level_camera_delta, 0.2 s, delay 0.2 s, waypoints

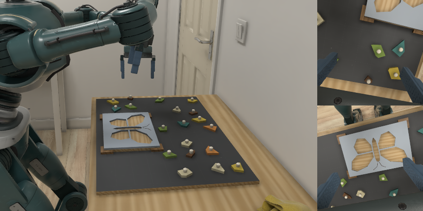R -73 306 1115, -19 98 -5, -16 2 99, 110. L -70 422 1374, 2 98 -20, -99 -1 -16, 110. Base. Camera 571, 1 37 93, 100 -4 0

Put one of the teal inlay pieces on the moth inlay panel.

R469537507499499510500 L499499500499500500500 B500500500
